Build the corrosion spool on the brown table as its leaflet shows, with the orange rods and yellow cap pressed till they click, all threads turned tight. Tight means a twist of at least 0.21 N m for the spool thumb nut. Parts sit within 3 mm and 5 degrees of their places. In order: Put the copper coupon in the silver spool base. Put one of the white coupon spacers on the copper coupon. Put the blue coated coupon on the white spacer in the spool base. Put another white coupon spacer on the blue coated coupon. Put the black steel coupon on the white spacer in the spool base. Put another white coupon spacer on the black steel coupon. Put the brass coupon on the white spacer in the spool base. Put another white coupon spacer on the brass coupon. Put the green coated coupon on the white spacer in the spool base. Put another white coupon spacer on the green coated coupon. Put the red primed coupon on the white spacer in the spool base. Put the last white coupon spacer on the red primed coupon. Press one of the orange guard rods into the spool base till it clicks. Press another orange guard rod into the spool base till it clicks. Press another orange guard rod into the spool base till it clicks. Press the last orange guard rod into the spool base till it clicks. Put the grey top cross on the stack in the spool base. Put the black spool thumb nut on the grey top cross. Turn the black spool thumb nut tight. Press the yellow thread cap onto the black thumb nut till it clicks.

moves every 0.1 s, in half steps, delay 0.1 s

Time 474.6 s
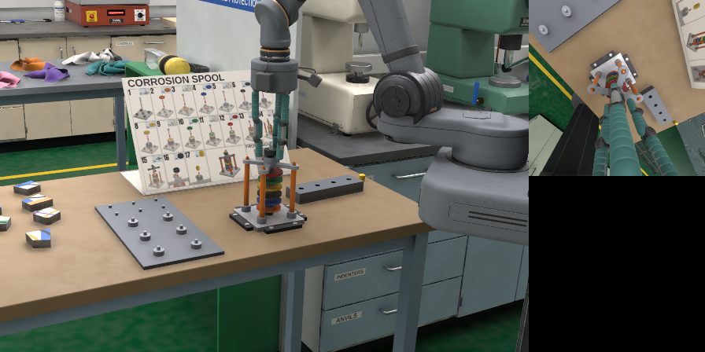C519 R507608617500600500422500562040e545500587

R499500498498394501500
R501500502498396501500
R501500502498400501500
R500500500501418502500
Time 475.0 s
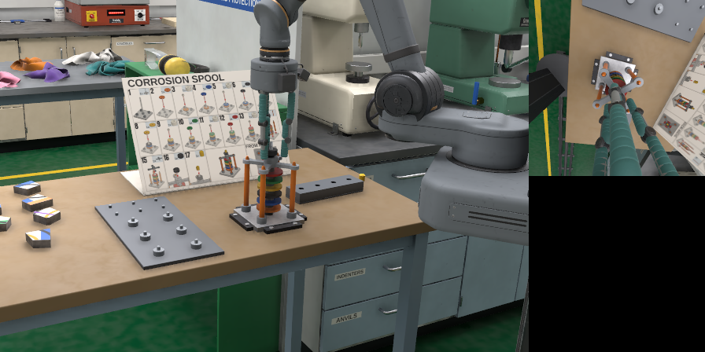C519 R507608617500600500400500499040e546500589

R499500498501442502500
R500500500500472500500
hold
hold
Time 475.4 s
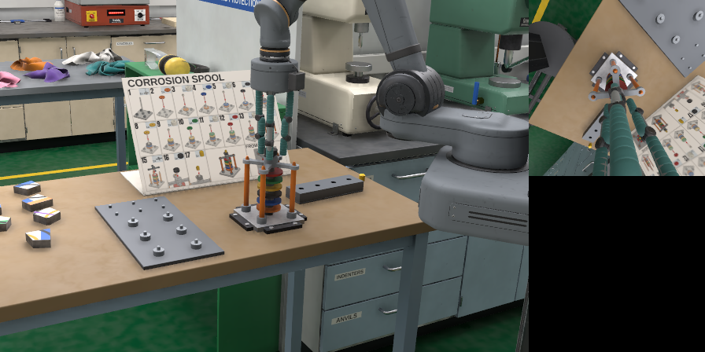C519 R507608617500600500407500464040e547500590

R500500500500500500500
hold
R500500500500502500481
R500500500500516500500
R500500500500534500500
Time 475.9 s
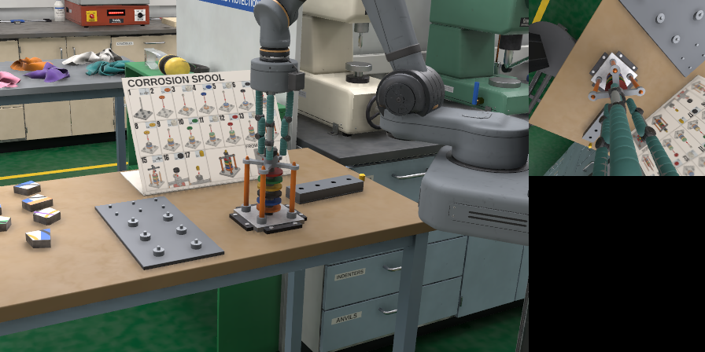C519 R507608617500600500405500468034e547500590

R500500500500564500500
R500500500500590500500
R503500500499602498500
R503500500499604498500
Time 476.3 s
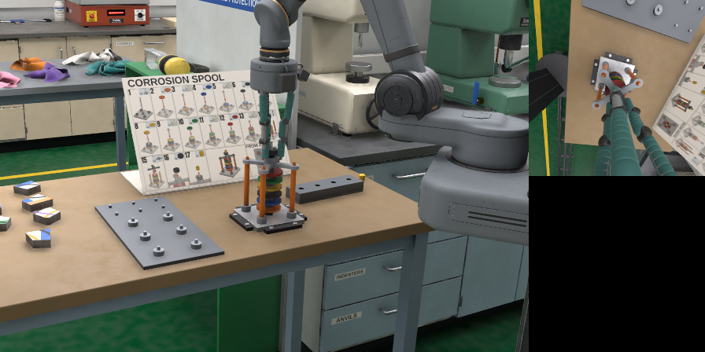C519 R506608617500600500401500517027e546500589

R503500500500604497492
R501500502502604499500
R501500502500604497500
R501500502500602497500e491506484
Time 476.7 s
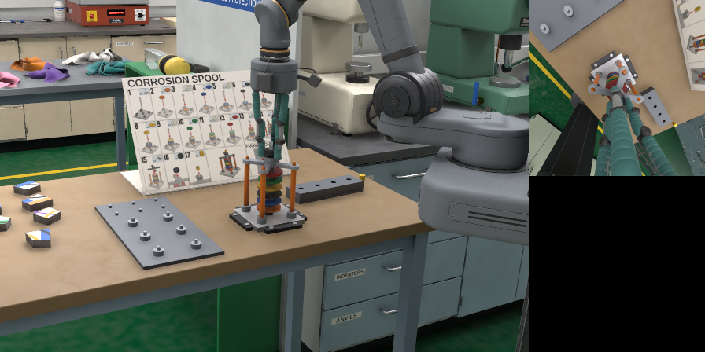C519 R506608616500600500450500586027e545500587

R501500502500602497500
R501500502500604497500
R501500502500604497500
R501500502500604497500
